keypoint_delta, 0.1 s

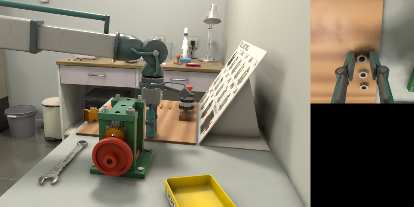R -3 312 795, 0 100 0, -15 0 -99, 27. Base. Camera 336, 1 28 96, 100 -3 0

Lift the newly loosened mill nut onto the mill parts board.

R500497501501500504500500495 B500500500
